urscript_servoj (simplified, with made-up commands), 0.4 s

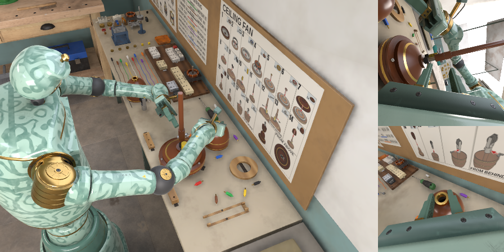R joints 72 5 -72 51 -120 29 -14, 711 60 122, 61 62 -50, 71 -70 0, 32. L joints 49 37 -50 74 -57 78 -55, 522 102 160, -1 -100 0, -45 1 89, 41. Torso joints 314. Base. Camera 212 -854 1103, 27 67 -70, 93 -38 -1
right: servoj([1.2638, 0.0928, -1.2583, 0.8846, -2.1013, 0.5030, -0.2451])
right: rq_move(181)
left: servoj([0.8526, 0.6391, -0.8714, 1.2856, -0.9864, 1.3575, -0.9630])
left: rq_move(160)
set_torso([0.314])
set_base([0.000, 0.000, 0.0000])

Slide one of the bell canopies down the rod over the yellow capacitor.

right: servoj([1.2879, 0.1166, -1.2614, 0.9392, -2.1458, 0.5411, -0.1890])
right: rq_move(204)
left: servoj([0.8544, 0.6687, -0.8634, 1.2842, -0.9810, 1.3914, -0.9767])
set_base([0.000, 0.000, 0.0002])
